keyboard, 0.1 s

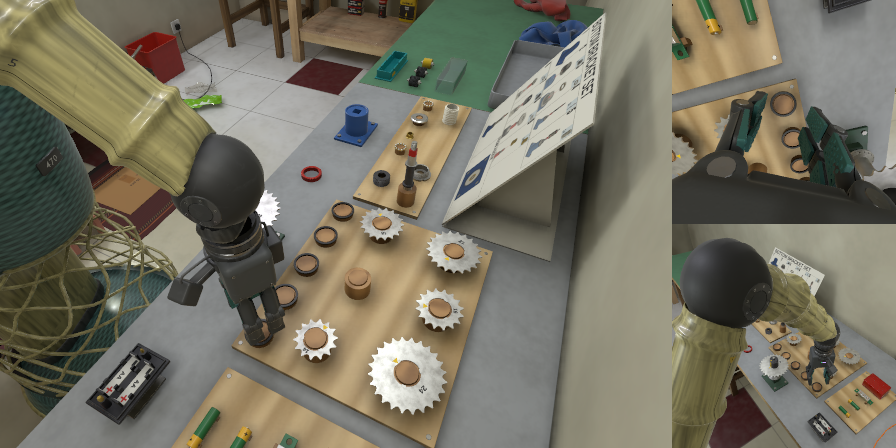R -117 476 288, -1 100 1, -53 -2 85, 54. Camera 546, -1 73 68, 100 1 0

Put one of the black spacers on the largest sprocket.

> f3 x1
